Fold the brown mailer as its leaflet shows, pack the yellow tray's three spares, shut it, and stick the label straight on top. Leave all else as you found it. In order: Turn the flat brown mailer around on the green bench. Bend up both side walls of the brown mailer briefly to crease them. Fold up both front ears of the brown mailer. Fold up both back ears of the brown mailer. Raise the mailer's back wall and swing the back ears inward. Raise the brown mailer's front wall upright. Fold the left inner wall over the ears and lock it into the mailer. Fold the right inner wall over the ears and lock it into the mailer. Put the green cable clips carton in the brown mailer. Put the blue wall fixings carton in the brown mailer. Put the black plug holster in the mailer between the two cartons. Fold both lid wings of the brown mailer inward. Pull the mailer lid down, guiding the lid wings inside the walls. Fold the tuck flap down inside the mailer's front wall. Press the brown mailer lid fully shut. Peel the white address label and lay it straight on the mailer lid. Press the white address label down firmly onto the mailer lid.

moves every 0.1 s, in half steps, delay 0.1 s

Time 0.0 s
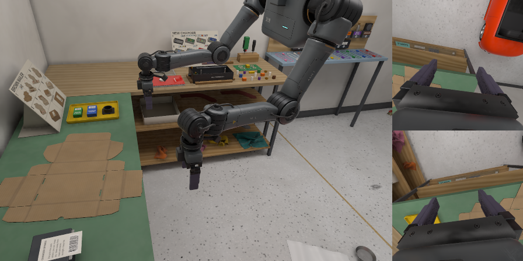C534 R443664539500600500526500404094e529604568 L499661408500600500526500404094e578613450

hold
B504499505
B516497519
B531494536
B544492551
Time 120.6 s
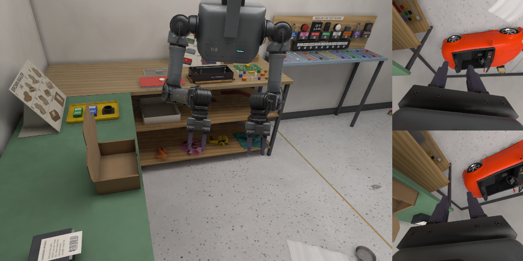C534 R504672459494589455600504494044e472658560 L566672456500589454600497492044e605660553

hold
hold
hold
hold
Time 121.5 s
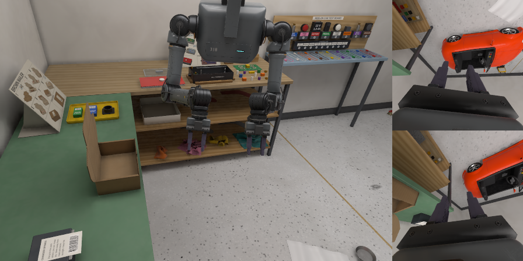C534 R504672459494589455600503494044e471658559 L566672456500589454600496492044e605659553

hold
R498500500500500500512e491494487
R489502509e490498499
R475502520e487506519
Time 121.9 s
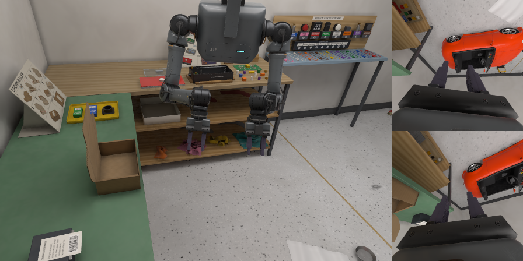C534 R503672460495589455600503494044e469657557 L566672455500589454600496492044e605660553

R452504537502496500500
R431506553504496500500
R420508561504496500500
R416508562502496502500
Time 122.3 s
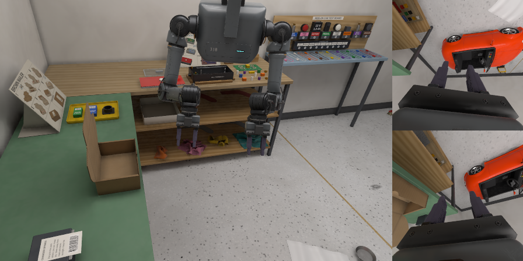C534 R489673470496590456600503497056e466661570 L566672456499589454600497492044e605660553

R416508564502494502500
R416508564500494500500
R416508564500496500500
R416508562500496502500
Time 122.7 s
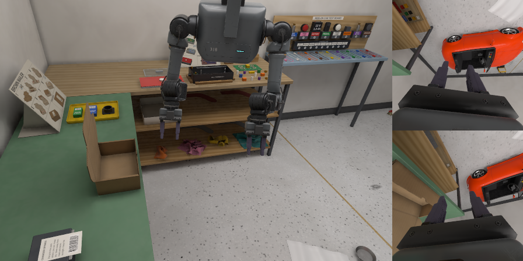C534 R471675485498590457600503501056e471665588 L566672456500589454600497492044e605660553

R414506560498496504500
R414506560498496504500
R414508562498496506500e565500520
R414508562496496506500e561496506
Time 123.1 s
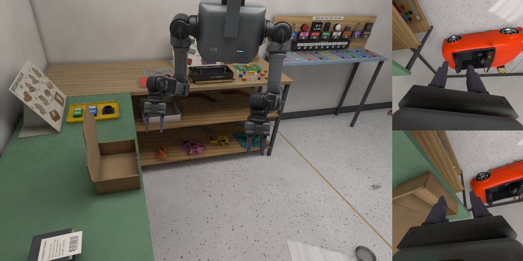C534 R451677498497589455600506505056e486665596 L566672456500589454600497492044e605660553

R412506562497496508500
R412506558497496510500e547494477
R412508558497496512500e520498475
R412508558499496514500e498500472
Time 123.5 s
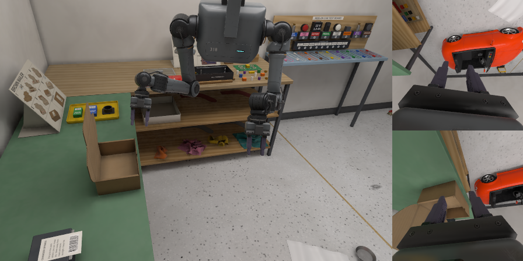C534 R432678512492588452599513508056e496664591 L566672455500589454600496492044e605660553

R410510558501496516500e484502473
R407510556501498516500e482500465
R407508554503498516500e479500455
R407510552505498514500e473498454
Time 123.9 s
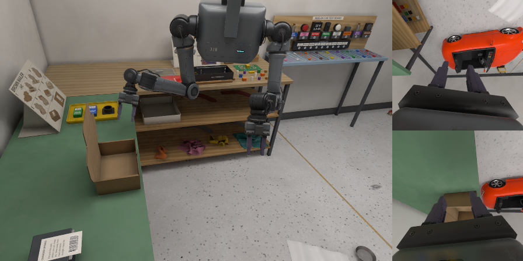C534 R412680526484587453596524511056e493664583 L566672456500589454600497492044e605660553

R405510552507498514500e461498458
R405510554507498514500
R407510554509498509500
R407510554509498507500
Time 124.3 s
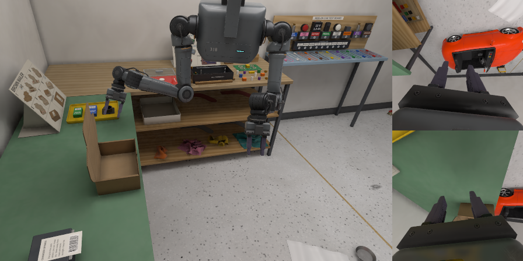C534 R391682538477587457594532514056e483663574 L566672455500589454600497492044e605660553

R405510556510498507500
R409512556510498503500
R409512556510498501500
R409510556512498499500
